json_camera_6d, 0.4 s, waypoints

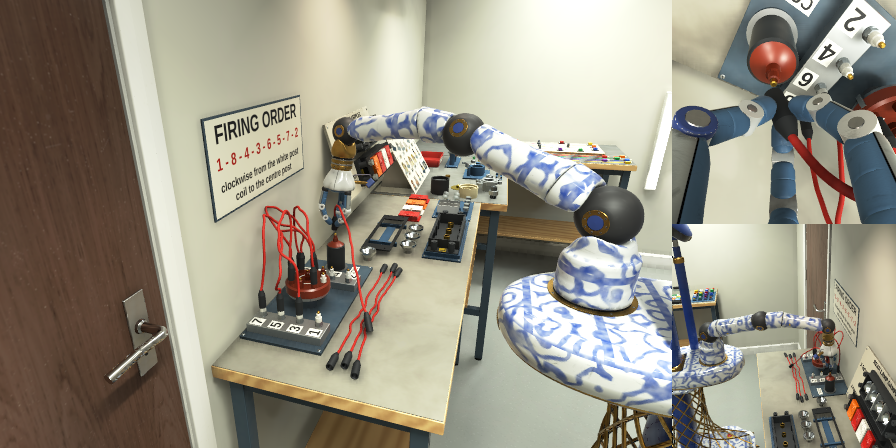R -4 -11 1257, -12 95 28, -30 23 -92, 10, tips 0 -15 146, 11 6 148, -11 5 147. Base. Camera 623, -3 -93 -37
{"arm": {"position": [-0.004, -0.011, 1.257], "rotation": [0.946, 0.198, -0.257, -0.300, 0.235, -0.925], "gripper": 0.010, "thumb": [0.000, -0.015, 0.146], "index": [0.011, 0.006, 0.148], "middle": [-0.011, 0.005, 0.147]}, "base": [0.000, 0.000, 0.000]}

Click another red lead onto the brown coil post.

{"arm": {"position": [-0.001, 0.007, 1.269], "rotation": [0.948, 0.179, -0.263, -0.303, 0.252, -0.919], "gripper": 0.034, "thumb": [0.000, 0.015, 0.126], "index": [-0.027, -0.017, 0.112], "middle": [0.026, -0.015, 0.113]}, "base": [0.000, 0.000, 0.000]}
